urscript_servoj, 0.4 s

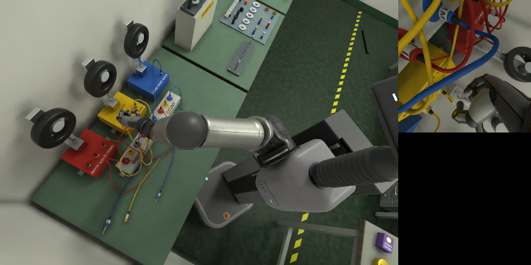R joints 119 15 -29 111 31 53 -64, 399 -534 139, -20 -90 -40, 98 -20 -2, 11, tips 14 23 90, 14 57 91, 5 36 62, -9 34 55. Torso joints 814. Base. Camera 428 -128 891, -31 -24 -92, -86 48 17
servoj([2.0778, 0.2641, -0.5137, 1.9356, 0.5392, 0.9305, -1.1228])
rq_move(220)
set_thumb([0.014, 0.023, 0.090])
set_index([0.014, 0.057, 0.091])
set_middle([0.005, 0.036, 0.062])
set_ring([-0.009, 0.034, 0.055])
set_torso([0.814])
set_base([0.000, 0.000, 0.0000])

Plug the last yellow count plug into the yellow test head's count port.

servoj([2.3833, 0.1829, -0.4498, 2.1051, 0.5923, 0.7817, -1.0710])
rq_move(218)
set_thumb([0.014, 0.022, 0.090])
set_base([0.000, 0.000, 0.0001])
